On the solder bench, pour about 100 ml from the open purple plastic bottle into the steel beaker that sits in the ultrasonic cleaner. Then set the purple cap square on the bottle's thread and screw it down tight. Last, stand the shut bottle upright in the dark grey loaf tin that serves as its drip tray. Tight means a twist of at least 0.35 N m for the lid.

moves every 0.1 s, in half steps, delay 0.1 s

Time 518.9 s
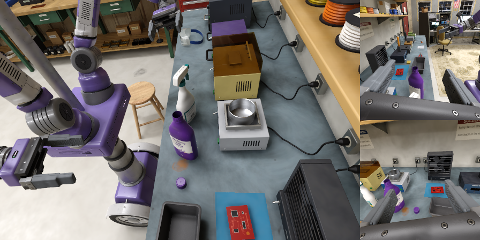C549 R426594311595526514517493402094e359536364 L471587426495512401402520507094e407548484

hold
R503504500500500503500
R505512504500500507500
R514528509502498513500
R522544516503498520500
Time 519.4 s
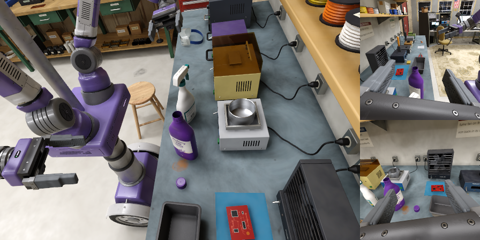C549 R427596311594530514517494402094e360536364 L471587426495512401402520507094e407548484

R530558520505496529500
R535568523504496535500
R542572526501498537500
R546570528499500538500
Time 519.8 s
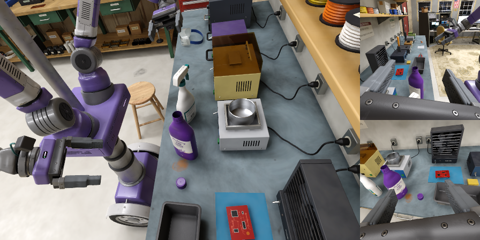C549 R434609316585549518520500402094e361536362 L471587426495512401402520507094e407548484

R556562531492504536500
R567550532483508530500
R579528538476512521500e512498516
R588502544474518509500e511498524
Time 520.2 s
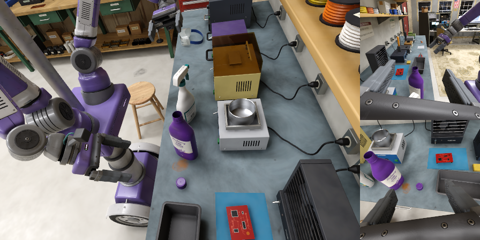C549 R447621322571569510517497401094e363536361 L471587426495512401402520507094e407548484

R589476551476520495500
R583458560481522484500
R565458559488520481500
R540468550496516485500e476504458
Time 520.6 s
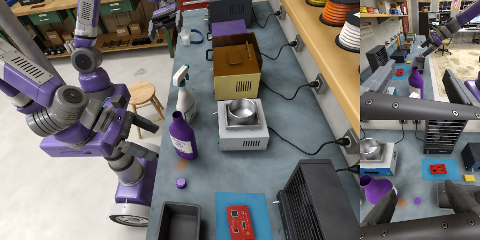C549 R465616334574566489502481402094e364536365 L471587426495512401402520507094e407548484

R527476540499512488500e482508443
R525476536498510487500e494508452
R528476547501514484500
R529478571506520481500
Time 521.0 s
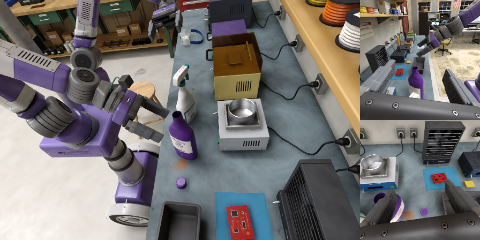C549 R470611342578560482492480402094e361537355 L471587426495512401402520507094e407548484

R522492589510526480500
R510516590514530485500
R493544578517532492500
R479572561516534501500
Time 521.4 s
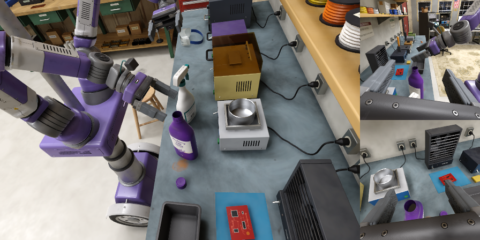C549 R474611361580551470470491405094e372539345 L471587426495512401402520507094e407548484

R469586546515532506500
R468586534513528510500
R472572523510524510500
R481548514508516507500
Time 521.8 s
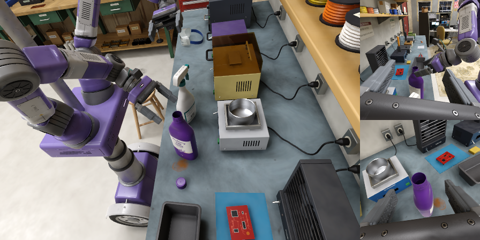C549 R468628371570559459450499413094e401550338 L471587426495512401402520507094e407548484

R489528508505508504500
hold
hold
hold
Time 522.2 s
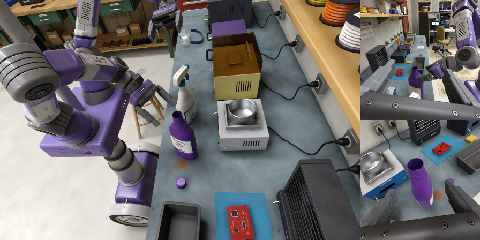C549 R466633372566561457445500416094e410554339 L471587426495512401402520507094e407548484

R505510496499500498500
R510520493496500495500
R517536490494498492500
R525548486493498488500
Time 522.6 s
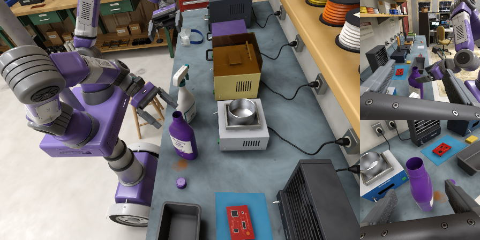C549 R468636371567559456445500416094e412556339 L471587426495512401402520507094e407548484

R528558484491498484500e568562501
R530560483490498483500
R528558481491498484500
R525550484492498486500
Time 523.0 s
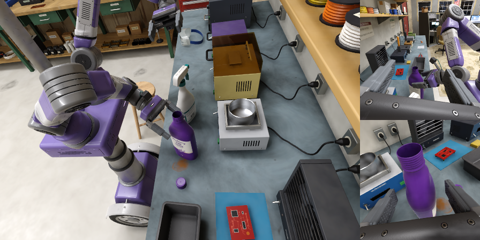C549 R474649368574548453447500415094e425568340 L471587426495512401402520507094e407548484

R520538487493498490500
R517530490495498494500
R516524491496500495500
R516522491496500495500
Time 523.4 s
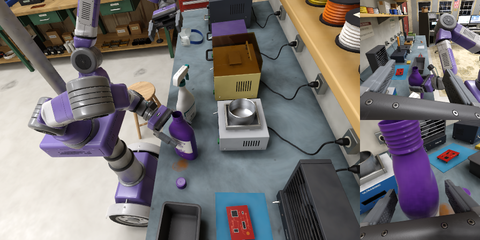C549 R478657365578541452448500415094e433578341 L471587426495512401402520507094e407548484

R514518492496500495500
R510516493498500497500
R506508495
hold
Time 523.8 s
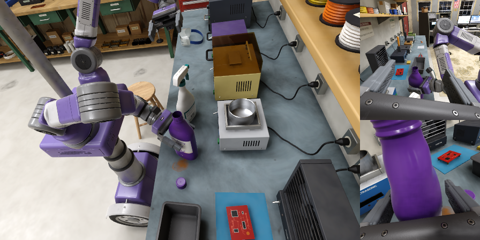C549 R481660363579538451447500415094e436582342 L471587426495512401402520507094e407548484

hold
R498500501500500500460
R500500500500500500460
R500500500500500500460
R500500500
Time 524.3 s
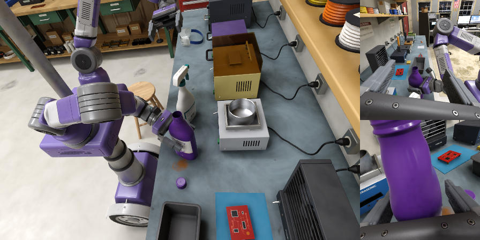C549 R481660363579538451447500415093e436583341 L471587426495512401402520507094e407548484

R500500500500500500460
R501500502500500500460
R500500500502500499490
R500500500502500499490
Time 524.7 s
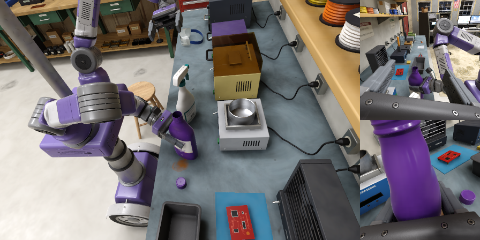C549 R481660363579538451447500415064e436583341 L471587426495512401402520507094e407548484

R501500502500500500490
hold
hold
R500500500
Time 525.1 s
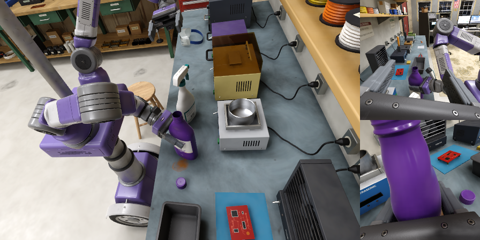C549 R481660363579538451447500415064e436583342 L471587426495512401402520507094e407548484

hold
hold
R500490500500498500500
R501474502496496501500
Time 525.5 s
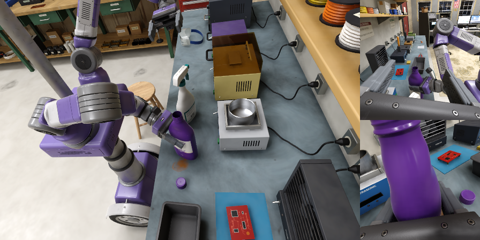C549 R481660363579538451447500415064e436583341 L471587426495512401402520507094e407548484

R506446501490492503500
R511426502486486505500
R529420495480482507500
R550434493476478511500
